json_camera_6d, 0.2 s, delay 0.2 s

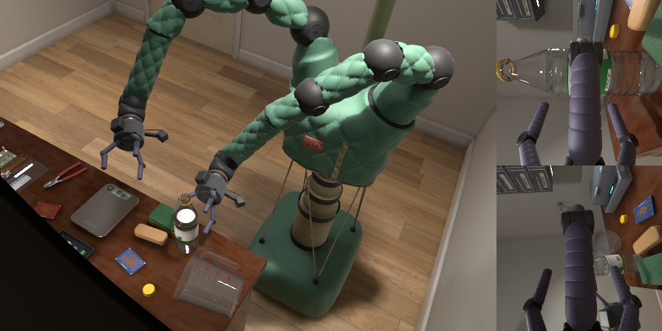R -321 8 1109, 10 78 -61, -58 55 60, 102. L -145 149 1140, -32 67 -67, -54 45 71, 102. Camera 1034, 8 -69 -72
{"right": {"position": [-0.321, 0.008, 1.109], "rotation": [-0.808, -0.294, -0.511, -0.580, 0.548, 0.602], "gripper": 0.102}, "left": {"position": [-0.145, 0.149, 1.140], "rotation": [-0.778, -0.590, -0.216, -0.542, 0.454, 0.707], "gripper": 0.102}}

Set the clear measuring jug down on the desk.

{"right": {"position": [-0.321, 0.008, 1.109], "rotation": [-0.808, -0.294, -0.511, -0.581, 0.548, 0.602], "gripper": 0.102}, "left": {"position": [-0.119, 0.077, 1.164], "rotation": [-0.777, -0.590, -0.219, -0.544, 0.456, 0.704], "gripper": 0.102}}
